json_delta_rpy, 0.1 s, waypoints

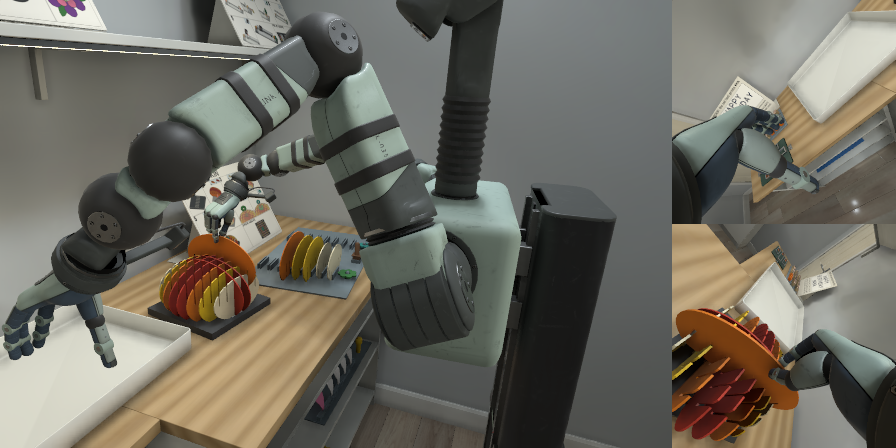R 622 -303 183, 15 3 -99, 34 94 8, 0, tips 13 33 104, 14 44 105, 5 38 53, -8 36 47. L 440 349 298, 0 0 -100, -100 0 0, 81, tips 13 10 103, 18 -89 104, 3 -89 105, -11 -90 102. Base. Camera 49 712 607, 24 -92 -31, -96 -27 4

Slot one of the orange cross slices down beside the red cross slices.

{"right": {"position": {"x": 0.2, "y": -0.1, "z": -15.6}, "thumb": {"thumb_x": 2.3, "thumb_y": 9.1, "thumb_z": -3.1}, "index": {"index_x": 1.1, "index_y": -8.8, "index_z": -3.3}, "middle": {"middle_x": 0.0, "middle_y": 0.0, "middle_z": -0.1}, "ring": {"ring_x": 0.0, "ring_y": -0.9, "ring_z": 0.8}}, "left": {"position": {"x": 0.5, "y": 0.3, "z": -0.2}, "rotation": {"roll": 0.0, "pitch": -0.1, "yaw": 0.0}}, "base": {"forward": 0.1, "left": 0.6, "turn_left": 0.0}}
